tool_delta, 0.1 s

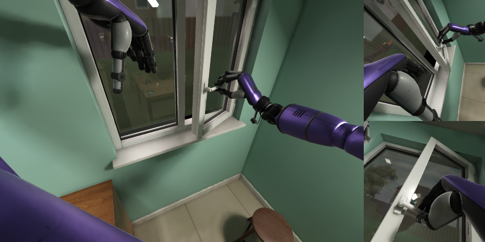R 220 364 860, -74 26 62, -10 -96 28, 8, tips 26 57 218, 36 90 218, 7 92 218, -22 92 213, -48 94 192. L -160 185 525, 0 100 0, -36 0 -93, 168, tips 26 19 216, 37 -182 218, 7 -183 219, -22 -184 213, -49 -181 180. Camera 1836, 0 59 81, 100 1 0

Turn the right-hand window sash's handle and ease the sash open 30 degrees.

R498493476502506500492t503532489i499490496m500495498r501496498 L500501500500500500500
